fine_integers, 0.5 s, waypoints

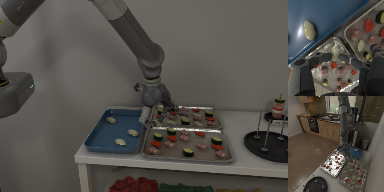R 639 26 50, 13 10 -99, 80 57 16, 19, tips 0 -24 158, 30 108 169, 0 18 159, -30 111 168. Base. Camera 456 -827 491, 14 93 -35, 99 -15 -1
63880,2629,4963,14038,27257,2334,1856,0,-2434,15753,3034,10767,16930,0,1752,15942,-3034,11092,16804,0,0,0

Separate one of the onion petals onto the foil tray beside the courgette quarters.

63934,2667,2348,13981,27192,2397,361,0,-2286,15674,3034,10771,16925,0,1587,15894,-3034,11083,16811,-23,0,0
